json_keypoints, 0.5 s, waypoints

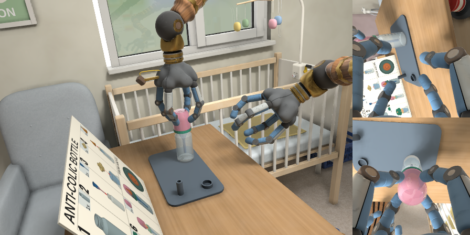R 705 -573 166, 0 0 -100, -81 -58 0, 49, tips 0 -31 177, 34 1 177, -1 38 177, -35 0 177. L 544 -450 109, 65 -50 -57, -75 -32 -58, 77, tips 0 35 179, 62 0 179, 0 -62 179, -35 0 179. Camera 1082 145 497, -42 -83 -38, -86 49 -12
{"right": {"points": [704.3, -572.8, 286.4, 732.9, -553.0, 166.4, 676.4, -593.4, 166.3], "thumb": [0.0, -30.9, 177.5], "index": [33.9, 1.2, 177.1], "middle": [-0.9, 38.1, 177.1], "ring": [-35.3, 0.3, 177.5]}, "left": {"points": [465.5, -390.6, 177.5, 507.1, -465.7, 80.6, 580.3, -434.8, 137.0], "thumb": [0.0, 35.2, 178.7], "index": [62.1, 0.0, 179.1], "middle": [0.0, -61.8, 179.3], "ring": [-35.0, 0.0, 178.9]}}

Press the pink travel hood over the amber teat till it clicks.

{"right": {"points": [702.0, -572.5, 285.1, 724.1, -556.7, 165.1, 679.8, -588.5, 165.2], "thumb": [0.0, -2.5, 161.8], "index": [-5.1, 0.1, 154.4], "middle": [0.3, -3.5, 154.5], "ring": [6.1, 0.4, 153.8]}, "left": {"points": [466.8, -391.5, 177.3, 508.3, -466.5, 80.2, 581.5, -435.7, 136.6], "thumb": [0.0, 35.0, 179.4], "index": [62.2, -0.1, 179.1], "middle": [0.0, -61.9, 179.2], "ring": [-35.3, 0.0, 178.9]}}
